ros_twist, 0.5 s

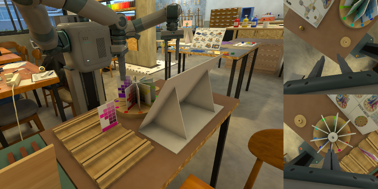R 468 -64 162, 0 -1 -100, 58 -81 1, 3. L 503 305 190, 0 0 -100, -72 -70 0, 52. Base. Camera 1090 -546 431, -65 63 -43, 71 70 -6

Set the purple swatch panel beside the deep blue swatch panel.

right_twist: {linear: {x: 0.000, y: 0.000, z: -0.008}, angular: {x: 0.00, y: 0.00, z: 0.00}}
right_gripper: {position: 0.000}
left_twist: {linear: {x: 0.000, y: 0.000, z: 0.000}, angular: {x: 0.00, y: 0.00, z: 0.00}}
left_gripper: {position: 0.052}
cmd_vel: {linear: {x: 0.000, y: 0.000}, angular: {z: 0.000}}
